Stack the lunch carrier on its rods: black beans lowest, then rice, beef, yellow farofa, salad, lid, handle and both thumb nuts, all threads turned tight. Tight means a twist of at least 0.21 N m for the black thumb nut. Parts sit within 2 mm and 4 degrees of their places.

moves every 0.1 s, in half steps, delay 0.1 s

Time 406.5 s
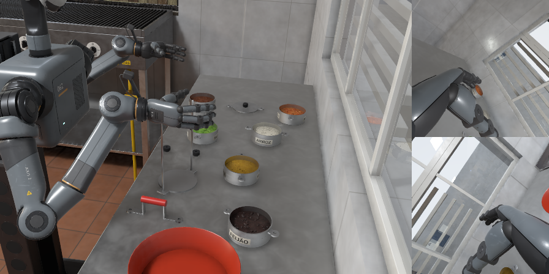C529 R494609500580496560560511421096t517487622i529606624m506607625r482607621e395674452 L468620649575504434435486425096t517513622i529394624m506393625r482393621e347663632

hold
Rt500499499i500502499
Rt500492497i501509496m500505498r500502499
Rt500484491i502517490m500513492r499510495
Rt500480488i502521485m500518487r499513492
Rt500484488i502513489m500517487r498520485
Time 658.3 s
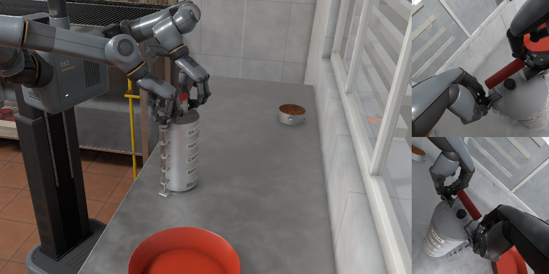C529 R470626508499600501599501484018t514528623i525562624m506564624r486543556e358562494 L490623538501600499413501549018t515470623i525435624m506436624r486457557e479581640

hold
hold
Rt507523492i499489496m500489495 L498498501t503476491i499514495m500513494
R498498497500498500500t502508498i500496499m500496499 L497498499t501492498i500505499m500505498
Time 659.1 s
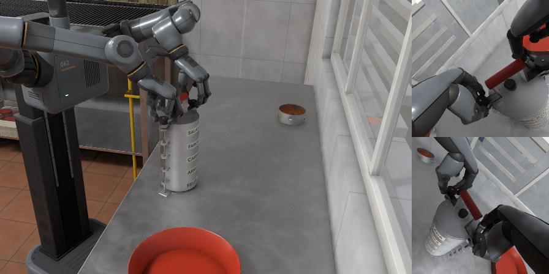C529 R470626507499600500600501499023t514526623i525564625m506566625r486543556e358564493 L490623538501600499410501545023t516473623i525433625m506434625r486457557e479581639

R499500498502466499500t500495500i500505500m500505500r500499502 L499500498500418500500t500506500i500495500m500495500r500501502
R500502500502484499500t501496500i501506500r500499505 L502500499500414500500t501505500i501495500m500495500r500501505
R500500500t502498500i500504500r500498506 L502498499502446499500i500497500m500497500r500501505
Rr500498506 L500498500502482499500t501501500i500501500r500501506
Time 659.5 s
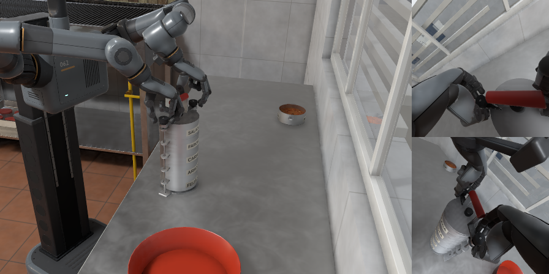C529 R470626507500600500598500521032t515522623i526570625m506571625r487542560e358567491 L490623537501600499401500489033t516478623i526428625m506429625r487458560e476578626

Rr500499505 Li500501500r500501505
L501500504500500500500i500501500r500501504
Rt501500500r500500502
hold
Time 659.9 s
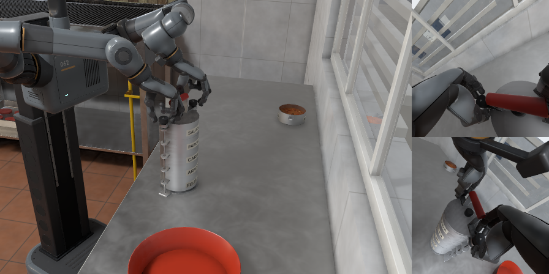C529 R470626507500600500598500521033t516522623i526571625m506571625r487540566e359567491 L490622538501600499401501486033t516478623i526429625m506429625r487460566e475577623

R499502498r500500501 L501500497
hold
hold
hold
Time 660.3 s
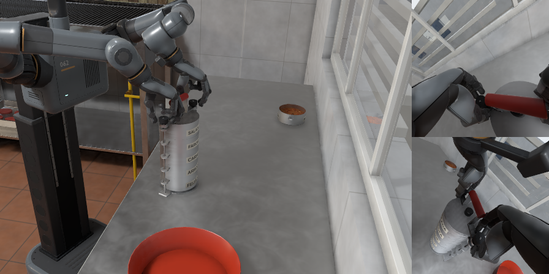C529 R470626507500600500598500521033t517522623i526571625m506571625r487540567e359567491 L490623537501600499401501486033t516478623i526429625m506429625r487460566e475577623

Rt500505500i500495500m500495500 L500500500t500496501i500505500m500505500
R499500498t500510500 Lt500490501i499510500
Ri500495500m500495500 Li500505500m500505500
Rt500498500i500495500m500495500 L500500500t500498500i500502500m500505500
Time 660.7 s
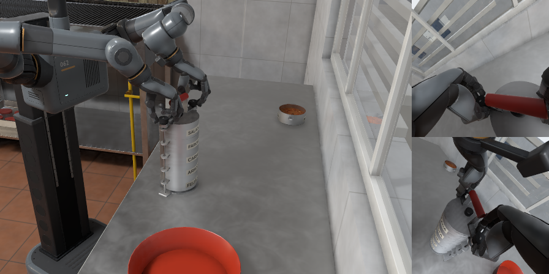C529 R470626507500600500598500521023t517527624i525567625m506567625r487540567e358567491 L490623537501600499401501486023t516473624i525434625m506433625r487460566e475577623

Rt500499500i500499500m500499500 Lt501497499i500502500m500501500
Rt501514496i499492498m500493497r500500499 Lt502483495i499510497m500507497r500500499
Rt503530490i499486495m500487494r500500497 Lt504469489i499516495m500512494r500500497
Rt505539483i498481493m500482492 Lt504465486i499517494m500514494
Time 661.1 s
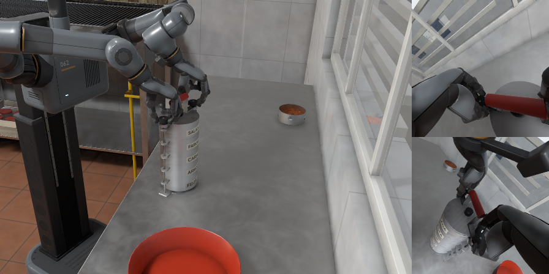C529 R470626507499600500598500521020t516528623i525565625m506565624r487540566e358567491 L490623537501600499401501486020t516472624i525436625m506435624r487460566e475577623

Rt505536484m500482492r500500497 Lt505464485i499518494m500515494r500500497
Rt506537483i498480492m500481491r500500497 Lm500515493r500500497
Rr500500497 Lt506463483i498519493m500517492r500500497
Rt506536483r500500497 Lt506465485m500516493r500500497
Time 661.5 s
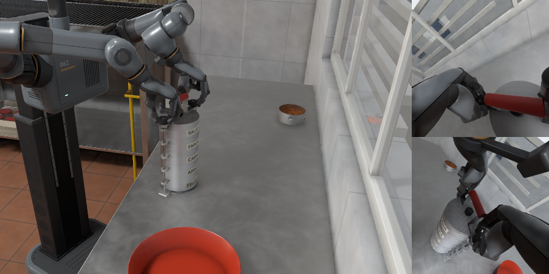C529 R470626507500600500598500521018t516530623i525564624m506564624r487540562e358567491 L490623537501600499401501486019t515471624i525436625m506435624r487460562e475577623

Rt506535484i498481493m500482492r500500497 L501500502500504500500t506467487i499517494m500514494r500500497
Rt506533485i499482493m500483492 L500500500500514500500t506469488i499516494
Rt506532487i499482494m500483493r500501498 L500500500500522500500t505473490i499514495m500511495r500499498
Rt505531487i499483494m500484493 L500500500500524500500t504481494i499510497m500508497
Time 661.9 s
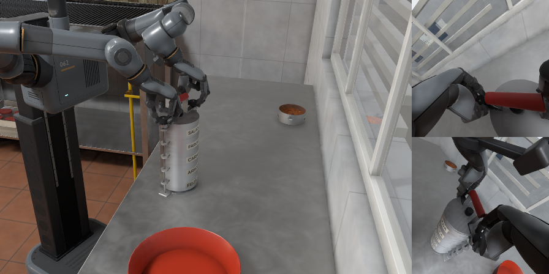C529 R470626507500600500598500521018t516530623i525564624m506564624r487540559e358567491 L490623537501600499400501493019t516471624i525436625m506436624r487460558e475577624

Rr500501499 L502500499500520500500t502481494m500507497r500499499
Rt505530488i499484494m500485493r500501499 L502500499500514500500t501478493i499512496m500508497r500499499
Rt505529489m500485494r500501499 Lt501474490i499515495m500510496r500499499
Ri499484495m500486494r500501499 Lt502469488i499518494m500513495r500499499
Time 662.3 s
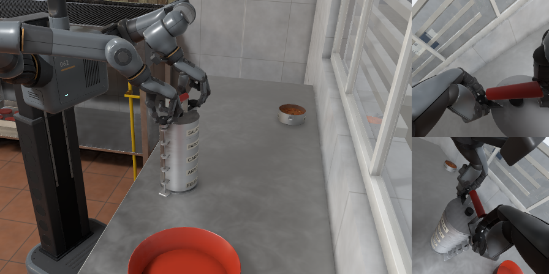C529 R470626507500600500598500521018t516530623i525564624m506564624r487542557e358567491 L490623537501600499400501506019t518471624i525435625m506436624r487458557e476578628

Ri499485495 Lt502468486i498519493m500513494
Lt502467486m500514494
Rt504528489
Lt501468487
L498498501t501469487
R501498502t505530488i499484495
L498498501498502501500t501471489i499518494m500512495
Lt500472489i499517494
hold
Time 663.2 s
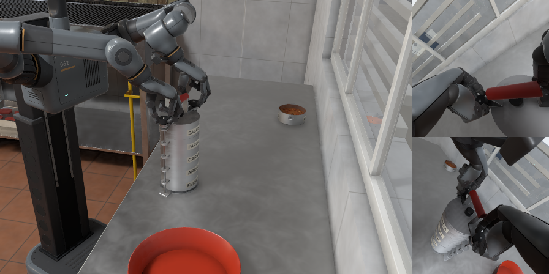C529 R470626507499600501598500521018t517529623i525564625m506564624r486543556e359567491 L490623537501600499400501506018t518470624i525435625m506436624r486457556e477578629

Lt500473489
hold
Rt504529489 L497498499500502500500
L496498501500512500500
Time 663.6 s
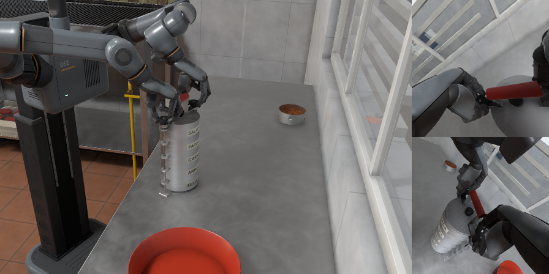C529 R470626507500600501598500521018t517529623i525564625m506564624r486543556e358567491 L490623537501600499400501506018t517470623i525435625m506436624r486457556e477578629

L497498502500522500500
L498498501500524500500
L498498501500522500500
Rt505528489i499486495m500487495 L498498501500516500500
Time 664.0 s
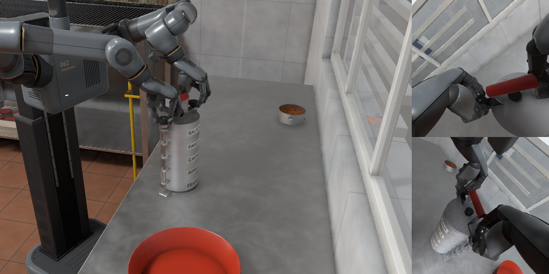C529 R470626507500600501598500521019t516529623i525564625m506564624r486543556e359567491 L490623537501600499402501518018t517470623i525435625m506435624r486457556e477578632

L498498501501512502500
hold
hold
L498498501500512500500
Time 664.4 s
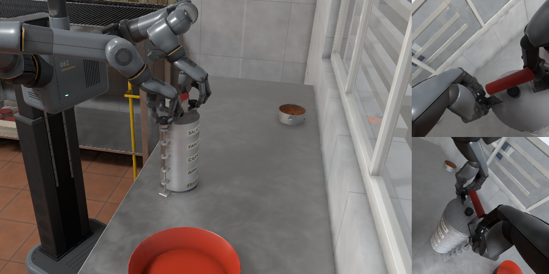C529 R470626507500600501598500521019t517529623i525564625m506564625r486543556e359567491 L490623537501600500404501527018t517470623i525435625m506435624r486457556e478579634

L498498501500522500500
L498498501500524500500
L498498501498522501500
L497498499498516501500
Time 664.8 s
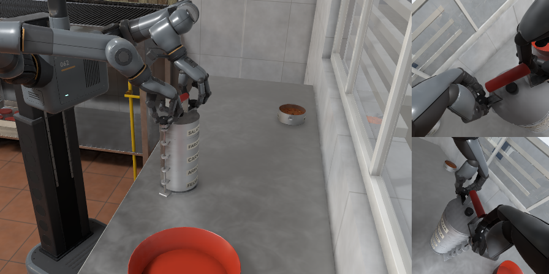C529 R470626507500600500598500521019t517529623i525564625m506564625r486543556e359567491 L490623538501600500408501538018t517470623i525435625m506435624r486457556e479580637

L497498499500510500500
L497498499500506500500
hold
hold
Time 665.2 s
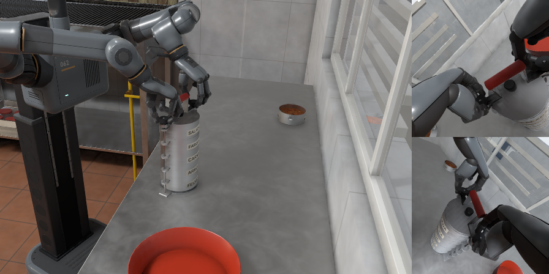C529 R470626507500600500598500521019t517529623i525564625m506564625r486543556e359567491 L490623538501600499411501546018t517470623i525435625m506435624r486457556e479581639

L497498499500506500500
L498498501500510500500
L498498501500512500500
L497498499500512500500t501472489m500513494
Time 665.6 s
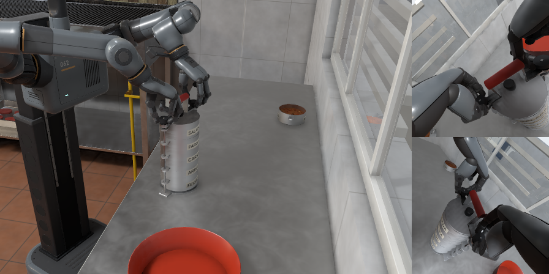C529 R470626507500600500598500521019t517529623i525564625m506564625r486543556e359567491 L490623538501600499413501549018t516470623i525435625m506435624r486457556e479581640

L497498499500510500500
hold
hold
hold
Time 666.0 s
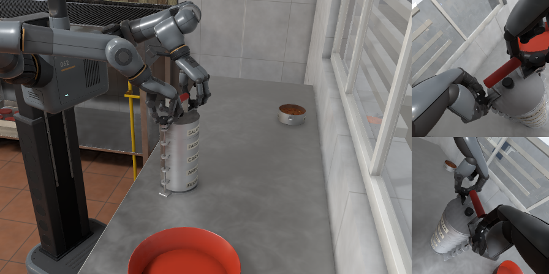C529 R470626507500600500598500521019t517529623i525564625m506564625r486543556e359567491 L490623538501600499416502555018t516470623i525435625m506435624r486457556e480582641

hold
R499498503500510500500
R499498503500522500500
R501498502500524500500
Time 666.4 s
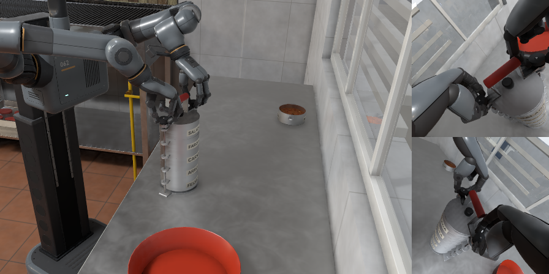C529 R470626507499600501598500518019t516529623i525564625m506564625r486543556e358567491 L490623537501600499416502555018t515470623i525435625m506435624r486457556e480582641

R500498500500522500500e501484512
R500498500500518500500
R500498500498512501500
Rt507530489m500486494
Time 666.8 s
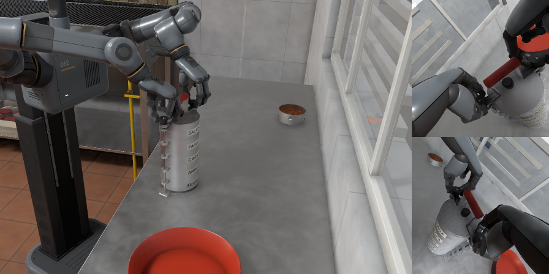C529 R470626507499600501600501502019t515529623i525563624m506565625r486543556e358564493 L490623538501600499417502555018t515470623i525435625m506435624r486457556e480582641

R499498498500502500500
Lt503471489i499518494m500514494
L498498501501502502500
hold
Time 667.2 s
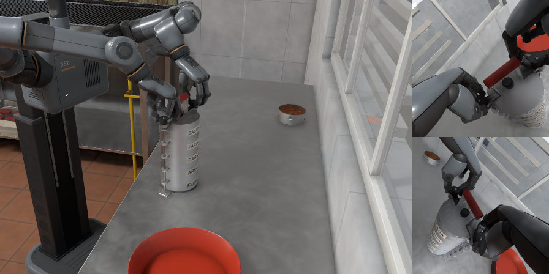C529 R470626508499600500600501500019t516529623i525563624m506565625r486543556e358563494 L490623538501600499417501555018t515470623i525435625m506435624r486457556e480582641

hold
R499498498500512500500 Lt503472490
R499498498500522500500
R499498498500524500500
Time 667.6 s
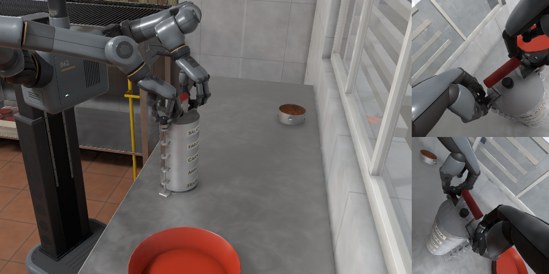C529 R470626508499600500600501495018t516529623i525563624m506565625r486543556e358563494 L490623538501600500417501556018t516470623i525435625m506435624r486457556e480582641

R501498497500524500500 Lt502474490i499517494m500513494
R499498496500518500500 Lt502475491m500513495
R498498497500512500500 Li499516494m500512495
hold
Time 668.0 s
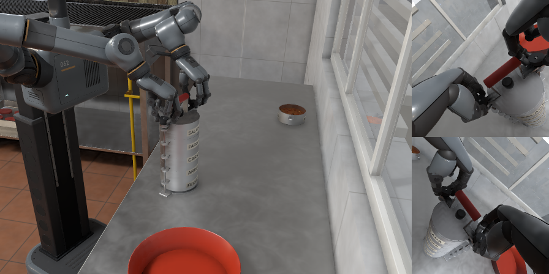C529 R470626507499600501598501481018t515529623i525563624m506565625r486543556e359561495 L490623538501600500417501556018t516470624i525435625m506435624r486457556e480582641

Rt508528489
hold
Lt503473490i499517494m500513494
L498498501500502500500
Rt508529489m500485494 L498498501500510500500
L498498501500520500500e500500514
L497498499500524500500
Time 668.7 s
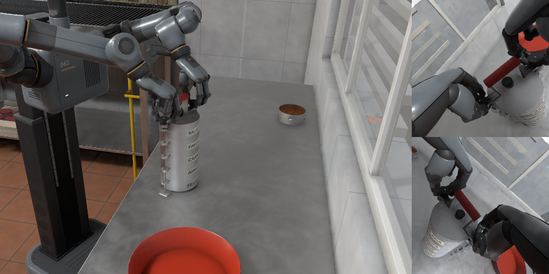C529 R470626507499600501598501479018t515529623i525563624m506565625r486543556e359561495 L490623538501600500419501558018t516470624i525435625m506435624r486457556e480582642

L497498499500522500500t501472489i499518494m500513495
L497498499500518500500t500471489
L497498499499512498500t500471488i499519493
hold
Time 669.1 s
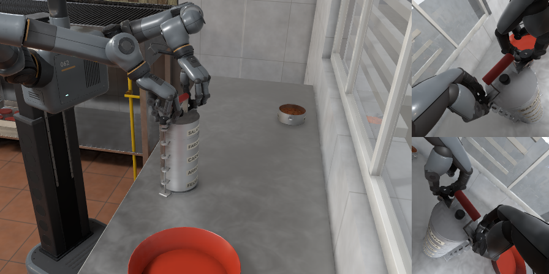C529 R470626507499600501598501479018t516529623i525563624m506565625r486543556e359561495 L490623538501600500428501570018t518470624i525435625m506436624r486457556e480583644

Lt499472489
hold
hold
R499500498500512500500 L496498498501500502500t498474490i499518494m500512495
R499500498500520500500 L496498498500496500500
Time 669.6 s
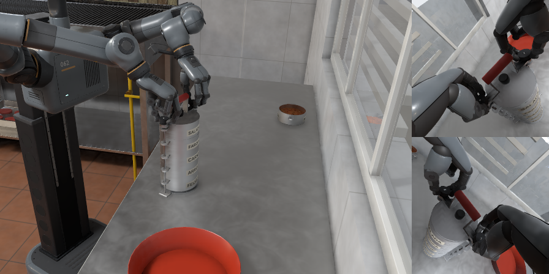C529 R470626507499600501598501478018t516529623i525563624m506565625r486543556e359561495 L490623538501600499429501571018t518470624i525435625m506436624r486457556e480584645

R499498498500522500500t509529489i499488496 L496498498500494500500
R498498497500522500500e508486512 L496498498500494500500
R498500497500518500500 L497498499500496500500
R499500498498512501500 L496498501500498500500
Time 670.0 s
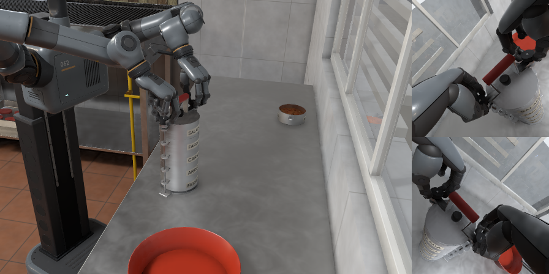C529 R470626507499600501593501464018t515529623i525563624m506565625r486543556e360559497 L490623538501600499426501567018t517470624i525435625m506436624r486457556e480583644

Lt498475491m500512495
hold
Lt498476491
R497498495t502526489i499491497m500485493 Li499517494m500511495
Rt501520493i499493498m500489495 Lt499482494i499513496m500508497
R496498493t500507498i500498499m500496498 Lt500494499i500505499m500503499
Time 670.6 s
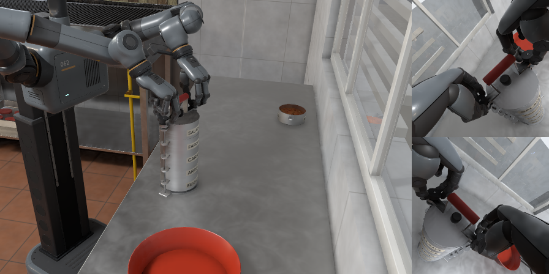C529 R471626508499600500592501461016t521531623i525562624m506565625r486543556e361558498 L490623538501600499425501566018t516470624i525435625m506436624r486457556e480583644

R494498492500498500500t500499500i500501500m500501500 L498498501t500501500i500499500m500499500
R496500491500488500500t500499500i500501500m500501500 Lt500501500i500499500m500499500
R496500491500478500500t500499500i500501500m500501500 L499500498500502500500t499501500i500499500m500498500
R496500493500470500500t500498500i500501500m500502500 L499500498500510500500t500502500i500499500m500498500
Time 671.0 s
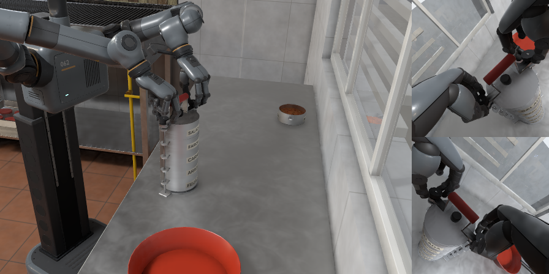C529 R470626507499600500594501467021t522528624i525564624m506567625r486543556e360559497 L490622538501600499426501567023t517472624i525432625m506434625r486457556e480583644

R499500496500468500500t499495500i500505500m500505500r500499502 L499500498500520500500t500507500i500495500m500495500r500501502
R499500496500478500500t496493500i501506500r500499505 L500500500500528500500i500495499m500494499r500501505
R500502500500490500500t495494500i501506500m500502500r500499505 L501500502500528500500t500504500i500498500m500496500r500502506
R499500503t496498500i500502500r500499506 L501500502500516500500m500499500r500502506
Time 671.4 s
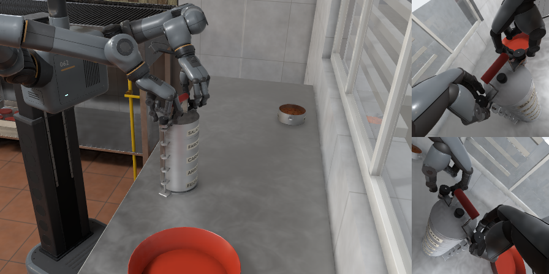C529 R470626506499600500599501484032t520523624i526570625m506572625r487542560e358562495 L490622538501600499438501578034t516478624i526428625m506428624r487459560e481585646

Rr500499505 Li500501500r500501505
Rr500499504 Lm500501500r500500504
Rt500501500 Lm500501500
Rt500503500i500498500m500496499r500500501 L499500498t500495500i500504500m500502500
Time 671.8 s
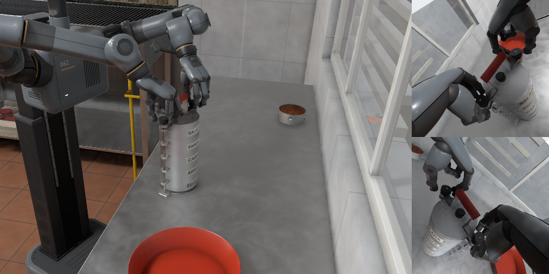C529 R470626506499600500599501485033t517522624i526571625m506571625r487540566e358562495 L490622538501600500441501581034t516478624i526428625m506428624r487460566e481586647

Rt500509500i499492500m500494499 Lt500493500i499506500m500508500
R502500499t500505500i499491500m500494500 L502500499m500510500
Rt500505500i500495500m500495500 Lt500495500i499506500m500505500
Rt500499500i500501500m500495500 Lt501492498i500504499m500502499
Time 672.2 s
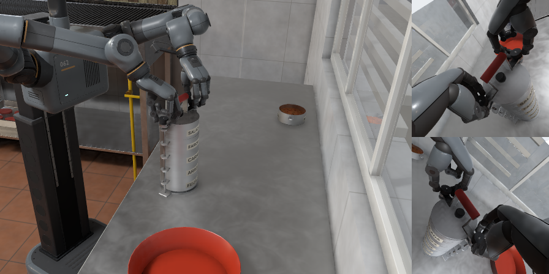C529 R470626506499600500599501485023t517526624i525566625m506565625r487540566e358562495 L490622538501600499441501581023t516474624i525434625m506435625r487460566e481586647

Rt501515496i499492498m500495498r500500499 Lt502477493i499511497m500508496r500500498
Rt503529489i499485495m500490495r500500497 Lt504465485i499517494m500515493r500500497
R500500500500510500500t503532488i499483494m500488494 Lt504471488i499514495m500513494r500500497
R500500500500520500500t503527490i499485495m500490495r500500497e502488511 Lt504474490m500512495r500500497
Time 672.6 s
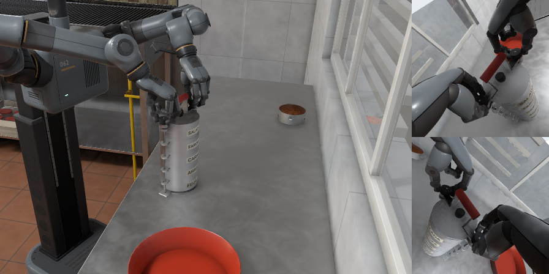C529 R470626506499600500599501484019t517529623i525565625m506563624r487540564e358562495 L490623538501600500441501581019t516470623i525435625m506435624r487460564e481586647

R500500500500522500500r500500497 Lr500500497
R499498498500522500500r500500497 L500498500r500500497
R499498498500518500500t506529488i499484494m500488494r500500497
R499500498500510500500t507532486i499482493m500486493r500500497 Lt503474490r500499497
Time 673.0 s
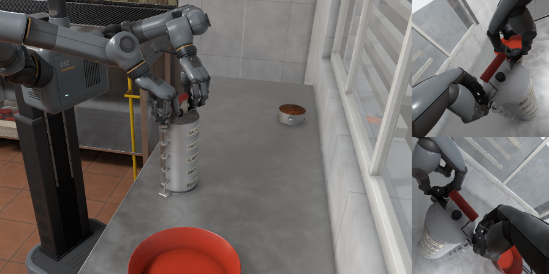C529 R470626507499600500595501468018t514529623i525565625m506564624r487540561e359560496 L490623538501600499441501581019t517471623i525435625m506435624r487460560e481586647

R499498498500506500500t509535485i498481493m500484493
Rt509536484m500484492r500501498
Rt510536484 Lr500499498
Rt510535485m500484493r500501499
Rt510533486i499482494m500485494r500501499
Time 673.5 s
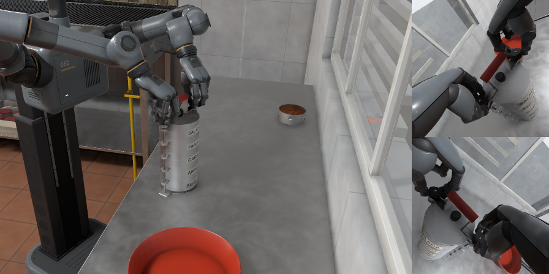C529 R470626507499600500594501465018t513529623i525564624m506564624r487541557e360559497 L490623538501600499441501581019t517471623i525435625m506435624r487458557e481586647

R499498498500510500500
R499500498500520500500t510532487i499483494m500486494r500501499
R498500497500524500500t510530488
R498500497500524500500t510529488i499484494m500487494e510486515
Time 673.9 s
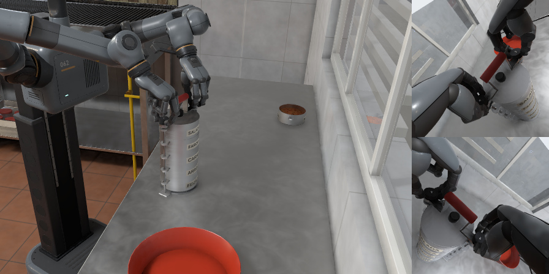C529 R470626507500600500590501457018t513529623i525564625m506564624r486542556e360559497 L490623538501600499441501581019t517470623i525435625m506435624r487458556e481586647

R499500498500518500500t510528489m500489495
R499498503498512501500m500493497
Rt510527490
R501498502500502500500
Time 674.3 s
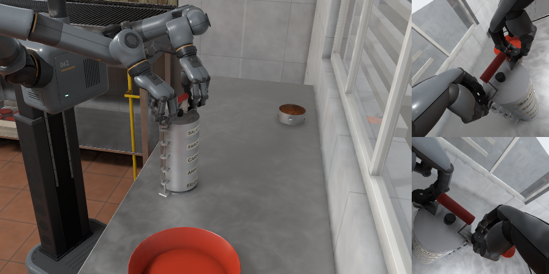C529 R470626506499600500585501447017t514530623i525565625m506561623r486543556e362557500 L490623538501600500441501581019t517471623i525435624m506435624r487458556e481586647

hold
hold
hold
R499498503500512500500
R499498503500522500500
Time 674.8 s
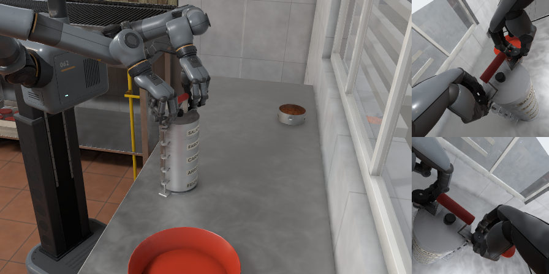C529 R470626506499600500585501447017t515529623i525565625m506561623r486543556e362557500 L490623538501600500441501581019t517471623i525435624m506435624r487458556e481586647

R501500502500524500500
R501500502500524500500t512527490 Lr500499500
R499498503500518500500
R501498502500512500500
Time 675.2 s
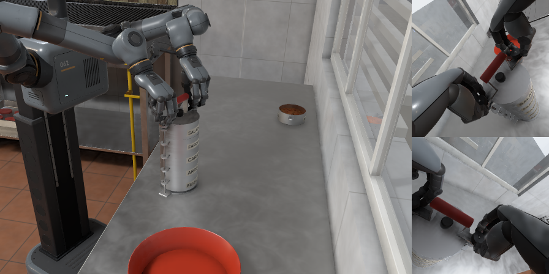C529 R470626506500600500575501434017t513530623i525565625m506561623r486543556e364555502 L490623537501600500441501581019t517471623i525435624m506435624r486458556e481586647

hold
R502498503 Lt503472489i499514495m500514494
R503498505500502500500t512527490i498482494m500498499 Lt503469487i499516495m500516493
R504498507 Lt504465485i499517494m500517492
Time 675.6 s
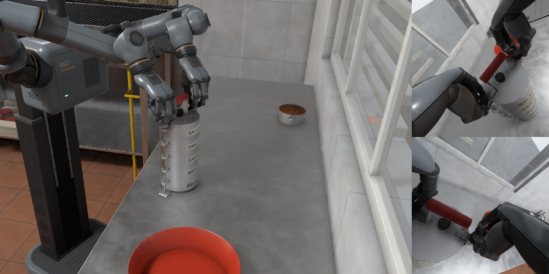C529 R469626505500600500572501430015t515530623i525566625m506557621r486543556e365555502 L490623537501600500441501581019t516470623i525436624m506435624r486457556e481586647

Rt509520493i499486496m499500500 Lt503472489i499514496m500514494
R506500508t503507499i499495499 Lt501490497i500504498m500505498
R507500510500496500500t500499500i500500499 Lt501501500i500499500m500499500
R507498510500482500500t500499500i500501500m500501500 Lt501501500i500498500m500499500
R506500508500464500500t501498500i500501500m500502500e483510485 L500498500500496500500t501501500i500498500m500498500
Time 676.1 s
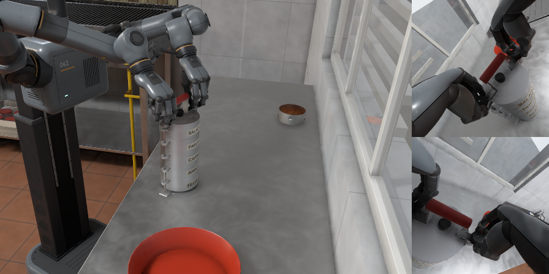C529 R470626506499600500572501431017t514529623i525567625m506558622r486543556e365555502 L490623537501600500441501581021t515472623i525435624m506434624r486457556e481586647

R503500508500444500500t501498500i500501500m500502500e473518477 L500500500500480500500t500501500i500497500m500498500
R502500506500430500500t501494500i500504500m500508501r500499502e469526472 L501500502500460500500t500505500i500495500m500495500r500501502
R502498506502424499500t501494500i500504499m500513502r500499505 L501500502500438500500t501505500m500497500r500501505
R502498506502426499500t501496500i500503499m500515503r500497506 L501500502500424500500t501503500r500503506
